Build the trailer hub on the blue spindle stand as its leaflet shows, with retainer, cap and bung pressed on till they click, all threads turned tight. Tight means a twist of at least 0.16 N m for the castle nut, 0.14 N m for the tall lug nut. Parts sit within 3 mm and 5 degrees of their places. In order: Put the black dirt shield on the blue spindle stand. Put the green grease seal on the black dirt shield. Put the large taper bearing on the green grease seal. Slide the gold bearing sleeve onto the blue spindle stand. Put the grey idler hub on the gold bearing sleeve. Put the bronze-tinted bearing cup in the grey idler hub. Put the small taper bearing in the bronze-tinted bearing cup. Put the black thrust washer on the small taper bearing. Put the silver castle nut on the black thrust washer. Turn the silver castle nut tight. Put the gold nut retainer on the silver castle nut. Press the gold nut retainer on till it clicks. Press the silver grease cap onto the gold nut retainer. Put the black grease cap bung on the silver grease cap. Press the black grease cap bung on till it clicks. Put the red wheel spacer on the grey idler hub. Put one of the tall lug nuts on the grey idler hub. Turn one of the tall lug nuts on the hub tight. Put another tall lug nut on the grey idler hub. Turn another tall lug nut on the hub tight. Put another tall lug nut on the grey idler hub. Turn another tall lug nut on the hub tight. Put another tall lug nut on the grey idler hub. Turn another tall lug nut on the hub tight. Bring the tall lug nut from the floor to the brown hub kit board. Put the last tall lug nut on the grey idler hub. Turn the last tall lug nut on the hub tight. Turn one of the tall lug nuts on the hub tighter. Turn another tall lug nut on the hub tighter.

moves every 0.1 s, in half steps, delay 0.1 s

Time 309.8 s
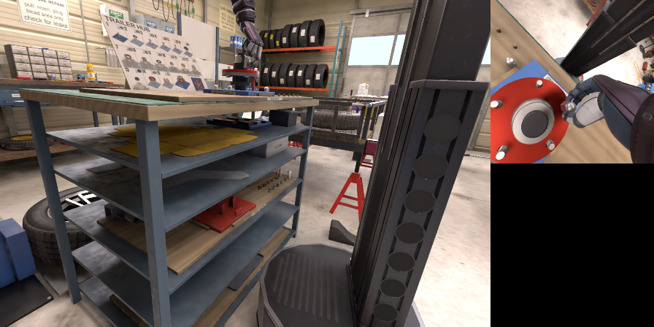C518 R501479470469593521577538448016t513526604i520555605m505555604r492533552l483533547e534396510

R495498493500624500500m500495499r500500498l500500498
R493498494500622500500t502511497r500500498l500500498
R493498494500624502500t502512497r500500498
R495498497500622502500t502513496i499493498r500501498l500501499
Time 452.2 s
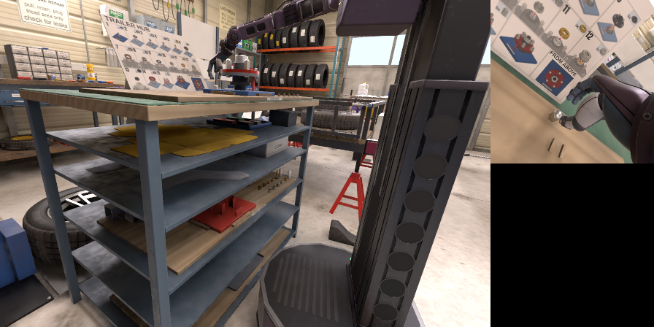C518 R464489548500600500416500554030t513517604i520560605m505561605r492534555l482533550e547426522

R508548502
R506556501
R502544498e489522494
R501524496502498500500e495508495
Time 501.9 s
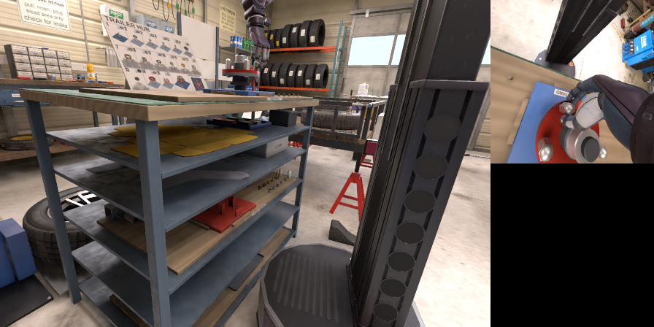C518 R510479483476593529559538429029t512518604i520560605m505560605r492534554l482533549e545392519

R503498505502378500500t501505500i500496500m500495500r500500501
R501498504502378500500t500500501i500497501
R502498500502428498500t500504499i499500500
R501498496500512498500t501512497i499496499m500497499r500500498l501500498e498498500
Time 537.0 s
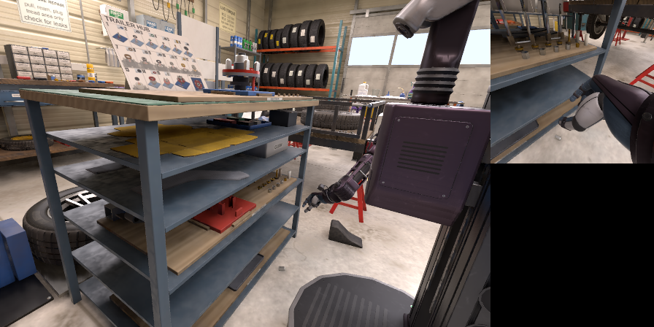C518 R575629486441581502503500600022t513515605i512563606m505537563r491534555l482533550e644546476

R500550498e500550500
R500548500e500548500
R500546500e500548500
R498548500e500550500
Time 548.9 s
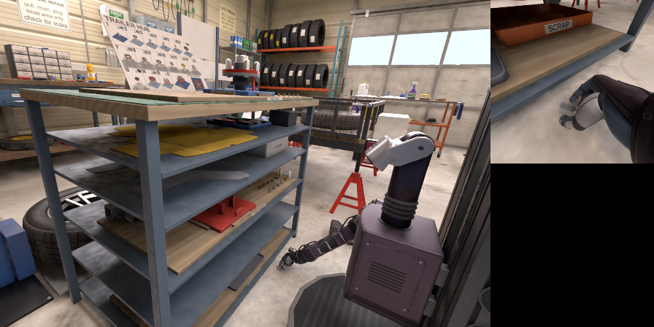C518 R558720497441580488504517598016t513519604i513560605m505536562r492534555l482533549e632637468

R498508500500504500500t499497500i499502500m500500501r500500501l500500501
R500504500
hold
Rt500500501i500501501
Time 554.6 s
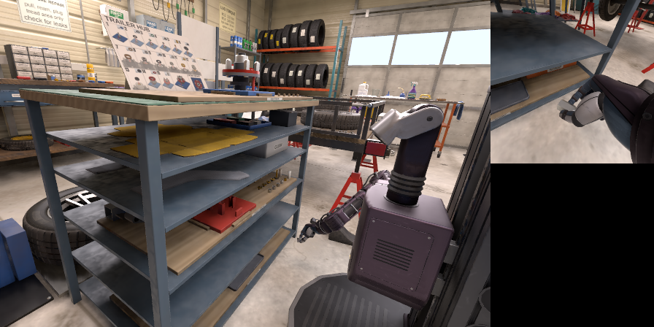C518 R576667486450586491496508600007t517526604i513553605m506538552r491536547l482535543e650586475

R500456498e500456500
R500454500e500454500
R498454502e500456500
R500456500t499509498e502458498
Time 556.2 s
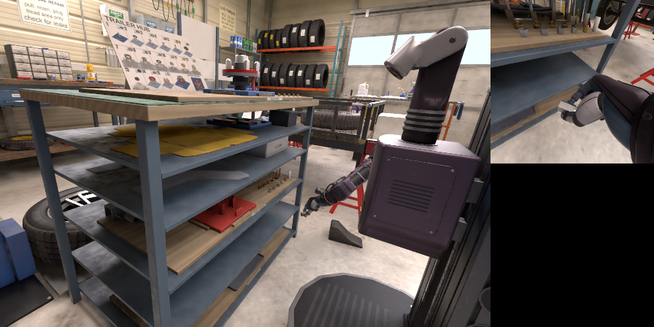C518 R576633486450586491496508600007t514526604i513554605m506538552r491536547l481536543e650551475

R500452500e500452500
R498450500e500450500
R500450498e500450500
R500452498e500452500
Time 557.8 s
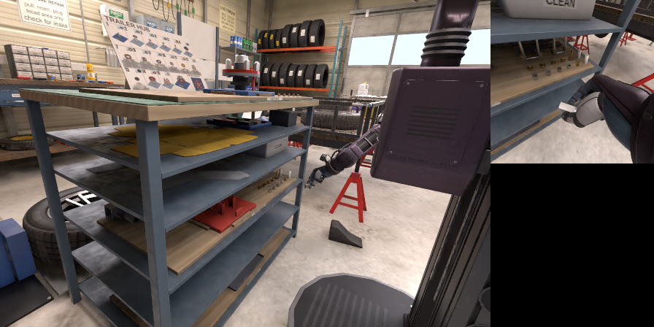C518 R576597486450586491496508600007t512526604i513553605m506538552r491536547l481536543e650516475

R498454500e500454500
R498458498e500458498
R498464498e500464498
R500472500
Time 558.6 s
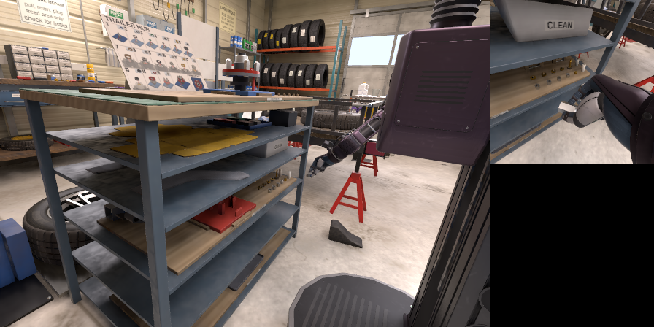C518 R576585486450586491496508600007t512526604i513553605m506538552r491536547l481536543e650503475

hold
R498496498e500496500
R498492498e498494500
R498486500e500486500
R500480500e500480500
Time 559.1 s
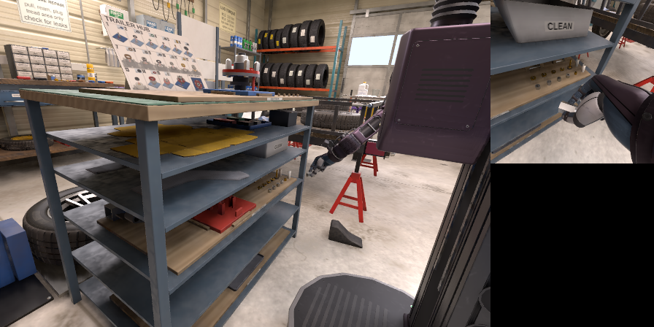C518 R576584486450586491496508600007t512526604i513553605m506538552r491536547l481536543e649502475

R500472500e500472500
R500464498t502510497i501492498e500464500
R498456498e500456500
R498450498e500450500
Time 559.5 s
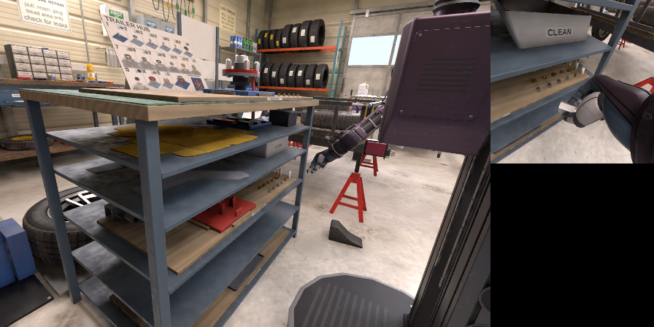C518 R576580486450586491496508600007t512526604i513553605m506538552r491536547l481536543e650498475

R498444500e502446500
R500440500e502442500
R500444500e502444500
R498446500e500446500
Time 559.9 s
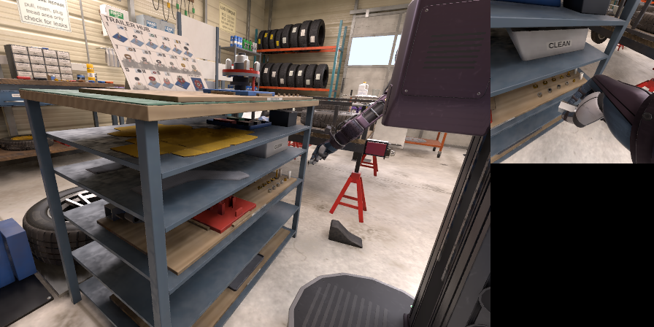C518 R576570486450586491496508600007t513526604i513554605m506538552r491536547l481536543e650488475

R498450498e500448500
R498446498e500446500
R500446498e500446500
R500448498e500448500
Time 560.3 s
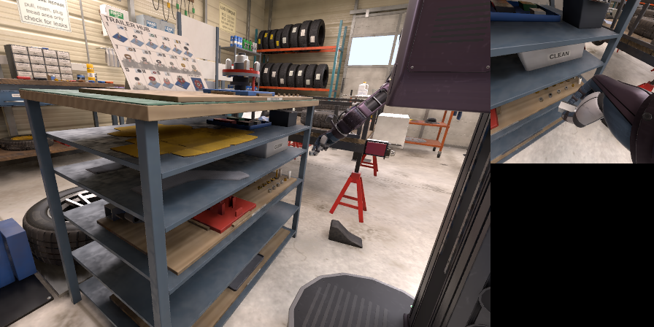C518 R576560486450586491496508600007t513526604i513554605m506538552r491536547l481536543e650478475

R498450500e500448500
R498448500e500448500
R498446500e500446500
R500446498e500446500
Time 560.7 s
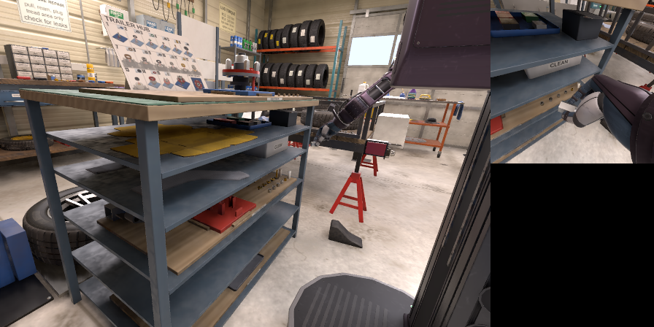C518 R576550486450586491496508600007t513526604i513554605m506538552r491536547l481536543e650468475

R500448500e500448500
R500452498e500452500
R498454500e500454500
R498450500e500450500
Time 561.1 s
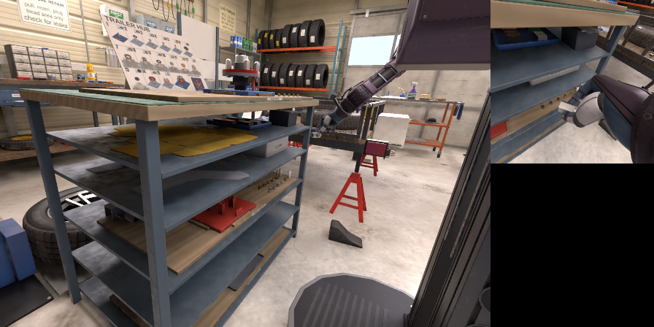C518 R576540486450586491496508600007t513526604i513554605m506538552r491536547l481536543e650458475

R498450500e500450500
R498452498e500452500
R498450498e500450500
R498450498e500450500
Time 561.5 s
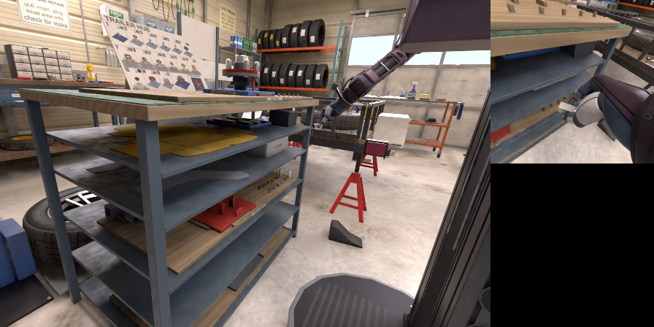C518 R576530486450586491496508600007t513526604i513554605m506538552r491536547l481536543e650447475

R500448498e500448500
R500452498t501509498i502491498e500452500
R500454500e500452500
R498452500e500452500
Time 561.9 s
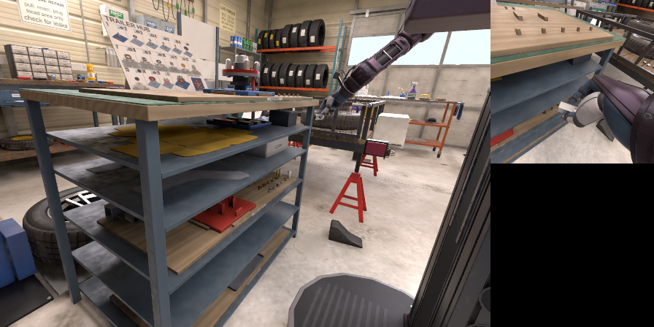C518 R576522486450586491496508600007t513526604i513554605m506538552r491536547l481536543e650440475

R498450500e500450500
R498448498e500450500
R498452498e500452500
R498452498e500450500
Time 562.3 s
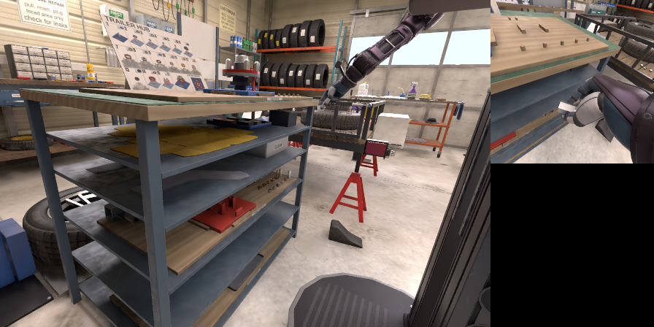C518 R576513486450586491496508600007t513526604i514554606m506538552r491536547l481536543e650431475

R498450500e500448500
R498448500e500448500
R498448498e500448500
R498448498e500448500
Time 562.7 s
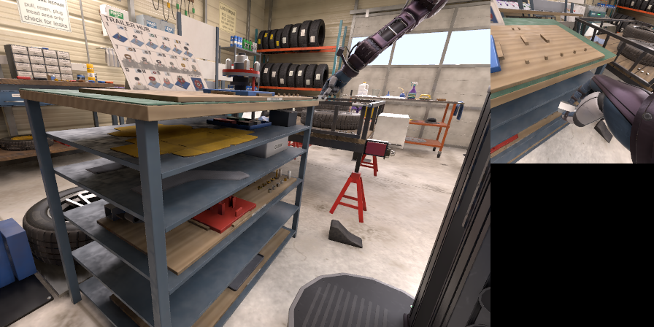C518 R576504486450586491496508600007t513526604i514554606m506538552r491536547l481536543e650422475

R498448498e500446500
R498448500e500448500
R498450500e500450500
R500456498e500454498
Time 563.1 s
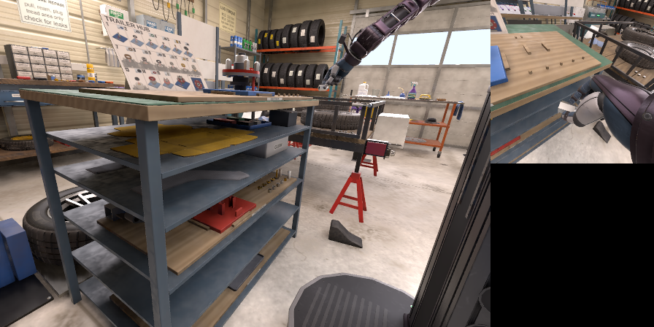C518 R576494486450586491496508600007t513526604i514554606m506538552r491536547l481536543e650412475

R500462498e500462498
R498470498e502468498
R498478498
R498484500e500484500
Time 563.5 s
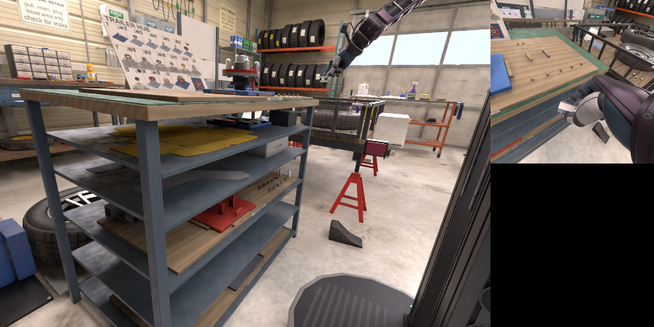C518 R576487486450586491496508600007t513526604i514554606m506538552r491536547l481536543e650405475

hold
hold
hold
hold
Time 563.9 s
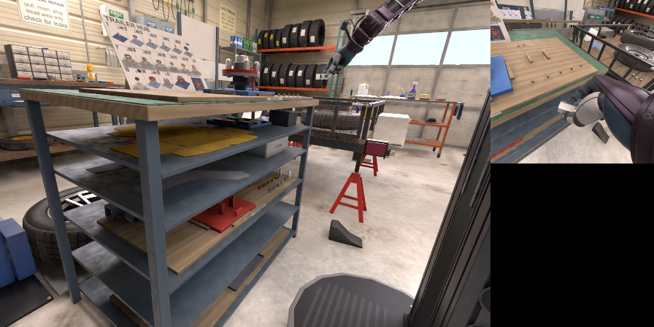C518 R576485486450586491496508600007t513526604i514554606m506538552r491536547l481536543e650403475

R498496498
R498486498e500486500
R498470498e500470500
R498452500e498452502
R498442498e500442502
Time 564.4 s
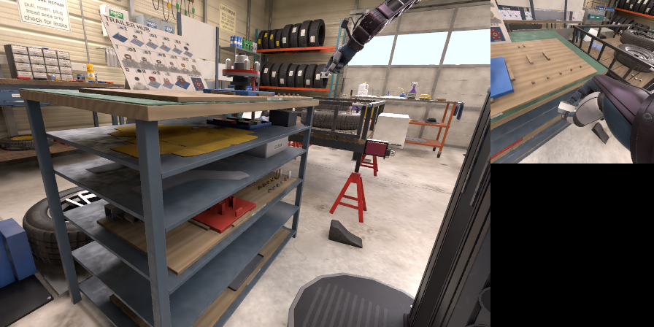C518 R576483486450586491496508600007t513526604i514554606m506538552r491536547l481536543e650401475

R498440498e500440502
R498444498e500444500
R498454498e500452500
R498468500e500466498
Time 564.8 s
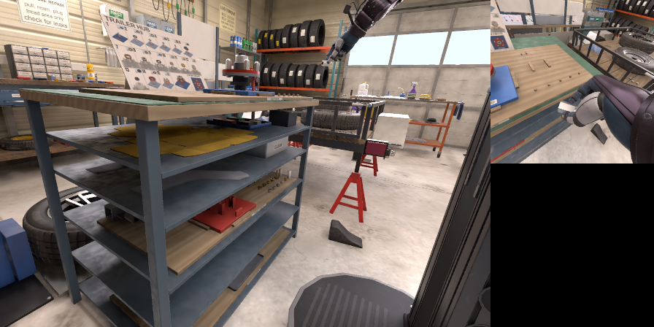C518 R576472486450586491496508600007t513526604i514554606m506538552r491536547l481536543e650390475

hold
hold
hold
hold
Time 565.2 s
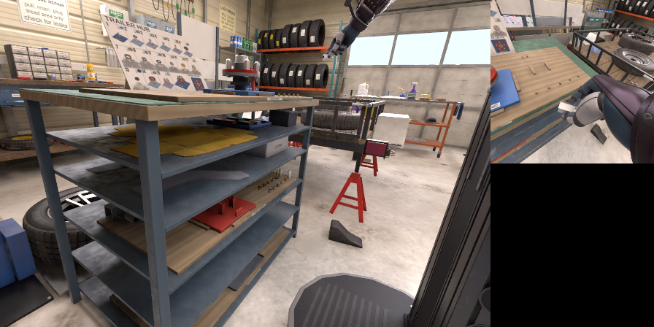C518 R576468486450586491496508600007t513526604i514554606m506538552r491536547l481536543e650386475

Rt502509497i500491497
hold
B505495505
B515487515
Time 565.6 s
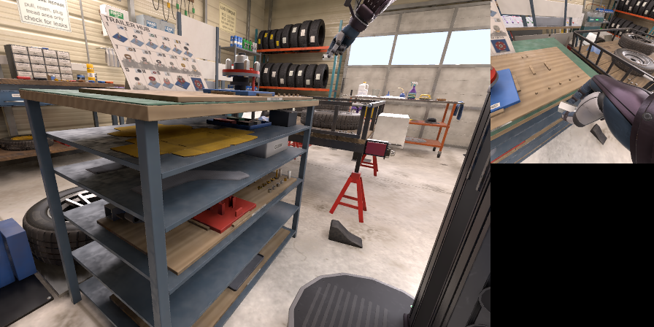C518 R576468486450586491496508600007t513526604i513553605m506538552r491536547l481536543e650386475

B526477527
B536468537
B543462544
B548459548
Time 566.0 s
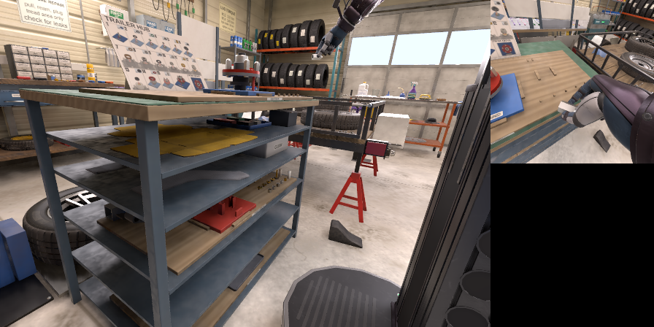C518 R565468495451586488489507599007t513526604i513553605m506538552r491536547l481536543e639386489

B547460547
B543463544
B537469538
R502496492 B527477528
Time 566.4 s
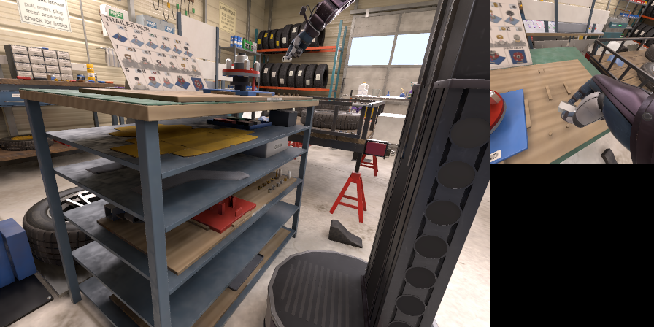C518 R540468514453586482476508597007t513526604i513553605m506538552r491536547l481536543e614386517

B516486516
hold
hold
hold
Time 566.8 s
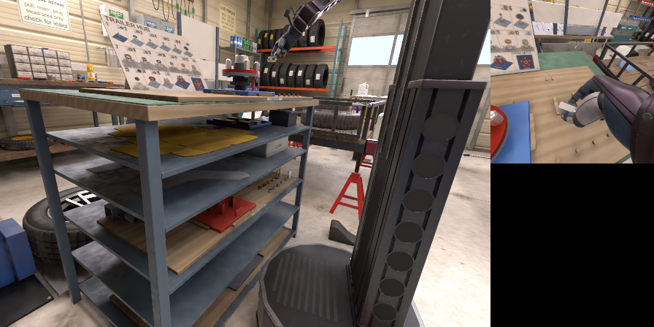C518 R528468520454586479471508595007t513526604i513553605m506538552r491536547l481536543e603386527

hold
hold
hold
hold
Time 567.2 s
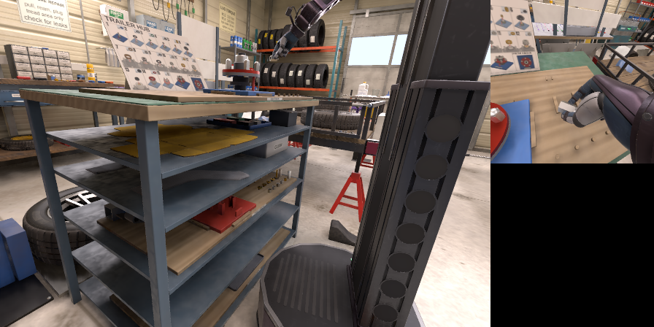C518 R529468519454586479471508595007t513526604i513553605m506538552r491536547l481536543e603386527

Rt500509498
hold
hold
hold
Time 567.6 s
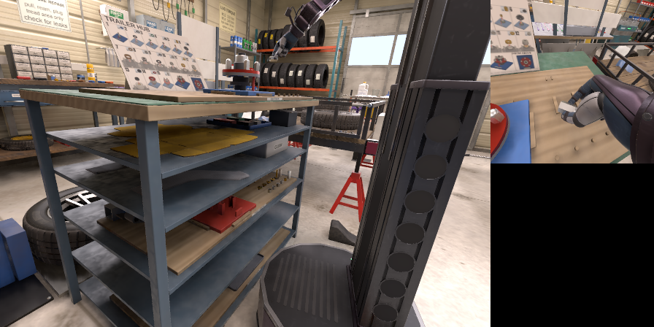C518 R529468519454586479471508595007t513526604i513553605m506538552r491536547l481536543e603386527

R485492483501486496500
R470486467504472493500
R459480454506462491500
R457480452506460491500
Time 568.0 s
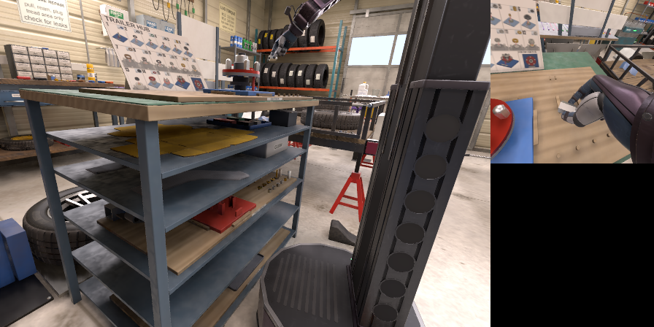C518 R527467517458588476464508593007t513526605i513553605m506538552r491536547l481536543e603387527

R455478451506458489500
R457478452506458489500
R457478452508460491500
R457480452508460491500
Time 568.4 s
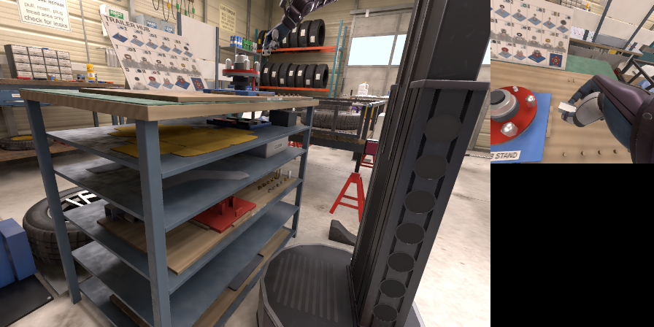C518 R520463508471591470441507580007t513526605i513553605m506538552r491536547l481536543e600390527

R457480452508460491500t501511496i502491497
R455480451510458494500t501513496i502489497
R457480452510458494500t501515495i502487496
R458478450510458494500t502516494i502484494
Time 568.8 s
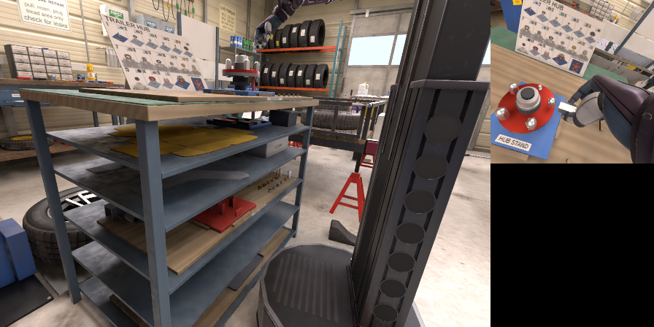C518 R512460499484594470422507563007t512526604i513553605m506538552r491536547l481536543e595396526

R460480450511460494500t503518493i503482493
R458480450511460496500t503516495i503484495
R456482448513460497500t501510497i501491497
R456484448513460497500t501509498i501492498
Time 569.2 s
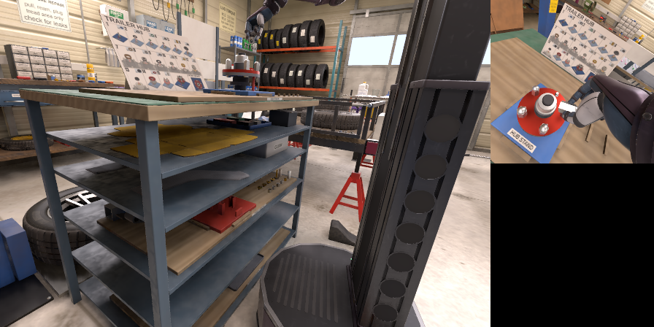C518 R504456490495596474409506541006t513527604i513553605m506538552r491536547l481536543e587402525

R456486448517460498500
R456488448517462498500
R456490446518462500500
R456492446518462500500
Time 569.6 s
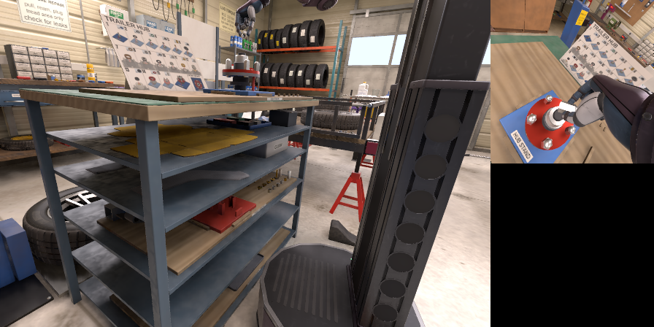C518 R496454481503599483401506516007t513526604i513554605m506538552r491536547l481536543e574408522

R457496444522462503500
R457498444522464503500e430510473
R457502444523466505500
R456502446525466505500t501510497i501490497
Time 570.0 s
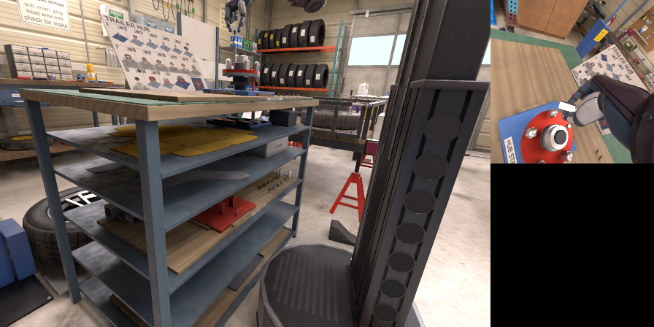C518 R488453472505600497400505492007t513526604i513554605m506538552r491536547l481536543e561411518

R459506444527468508500t502509497i501491497
R459510444527468510500
R459514444526470512500t501509497
R458516446528470514500t501510497i501490497
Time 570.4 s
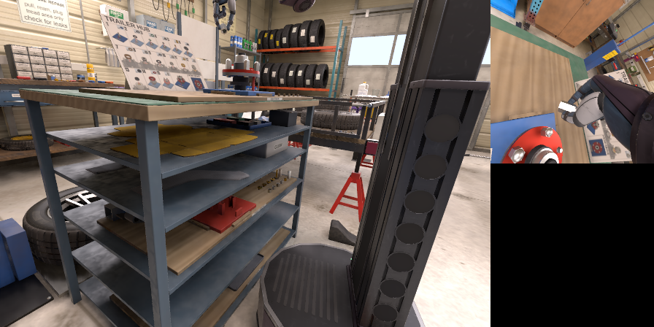C518 R479454462499599515404503472007t513526604i513553605m506538552r491536547l481536543e549413511

R458518446529472517500t501512496i502488496
R460522446529474518500t501515495i502486495m500500501
R460526446528474520500t501517495i502485495
R460528448528474520500t502518494i503483494
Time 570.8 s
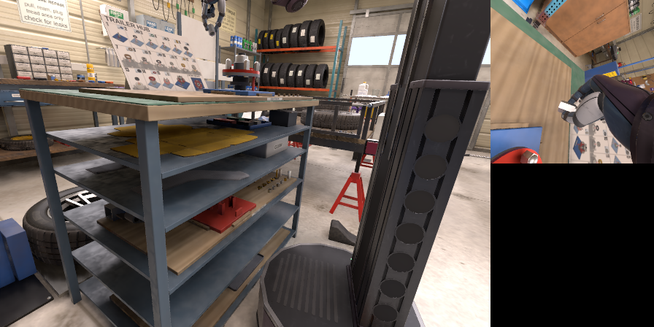C518 R471458453486594532411502455006t513526604i513553605m506538552r491536547l481536543e540416502

R462528449530476523500t502520493i503481493
R462530449527476524500e471514453
R464534449527476524500
R462540451526474524500t502520492
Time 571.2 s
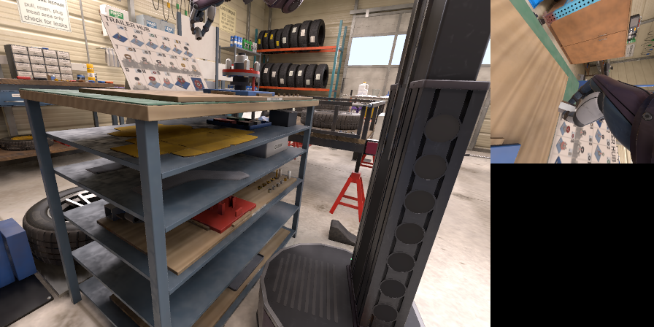C518 R462463444467583545419500441006t513527604i513553605m506538553r491536547l481536543e535420493

R463550453525474526500
R465564456521476525500
R473576464518480520500
R481584473511486515500
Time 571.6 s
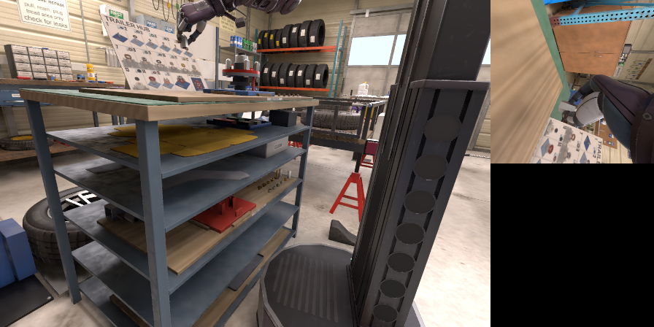C518 R454472436447568550430498429005t513527604i513553605m506538553r491536547l481536543e532424483

R491590484506492510500
R499592494e513532448
R502586498
R504574501
